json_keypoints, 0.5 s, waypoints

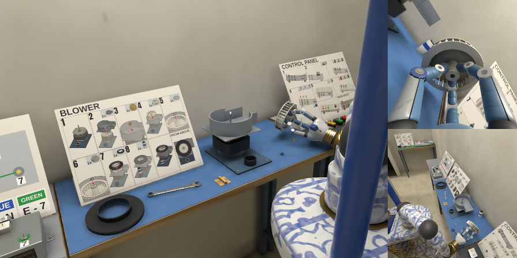R 550 -167 910, 84 49 24, 33 -81 48, 18, tips 0 -16 146, 14 9 145, -16 9 146. Base. Camera -359 518 1351, 88 -28 -39, -33 -94 -7
{"arm": {"points": [449.6, -225.6, 880.5, 544.0, -151.8, 900.7, 556.5, -182.7, 919.0], "thumb": [0.0, -16.0, 146.1], "index": [14.2, 8.8, 145.5], "middle": [-16.0, 8.9, 146.2]}, "base": [0.0, 0.0, 0.000]}

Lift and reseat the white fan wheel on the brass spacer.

{"arm": {"points": [449.9, -223.0, 876.0, 544.3, -155.5, 908.7, 555.5, -175.8, 909.9], "thumb": [-1.0, 3.9, 135.1], "index": [-9.0, -4.0, 130.5], "middle": [10.3, -6.3, 127.8]}, "base": [0.1, 0.1, 0.000]}
